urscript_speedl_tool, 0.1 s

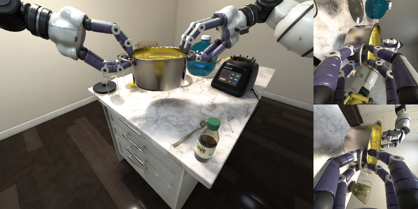R 134 142 599, -88 46 -14, -45 -89 -6, 17, tips 28 -23 235, 29 19 234, -29 18 233, -29 -23 235. L -119 142 532, 85 44 30, 41 -90 16, 16, tips 30 17 232, 29 -24 233, -29 -25 233, -29 18 231. Camera 416, 0 58 81, 100 0 0

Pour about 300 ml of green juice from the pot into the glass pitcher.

speedl(in_tool([-0.023, 0.125, 0.087, 0.04, 0.04, 0.31]), a=5) # right
rq_move(252) # right
set_thumb([0.000, 0.000, 0.000]) # right
set_index([0.000, 0.000, 0.000]) # right
set_middle([0.000, 0.000, 0.000]) # right
set_ring([0.000, 0.000, 0.000]) # right
speedl(in_tool([0.075, 0.015, -0.147, 0.03, -0.25, -0.28]), a=5) # left
rq_move(254) # left
set_thumb([0.000, 0.000, 0.000]) # left
set_index([0.000, 0.000, 0.000]) # left
set_middle([0.000, 0.000, 0.000]) # left
set_ring([0.000, 0.000, 0.000]) # left
